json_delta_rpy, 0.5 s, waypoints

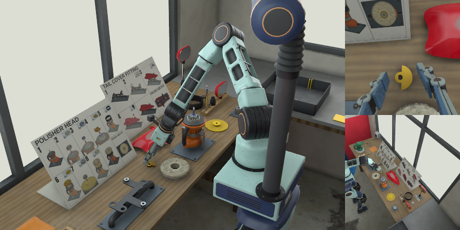R 518 -59 50, 43 7 -90, 18 -98 1, 59. Base. Camera -335 1075 1093, 47 -72 -51, -84 -54 -1

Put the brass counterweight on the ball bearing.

{"arm": {"position": {"x": -0.2, "y": 0.4, "z": -22.2}, "rotation": {"roll": 0.0, "pitch": 0.5, "yaw": 0.2}}, "base": {"forward": 0.5, "left": 0.1, "turn_left": 0.0}}
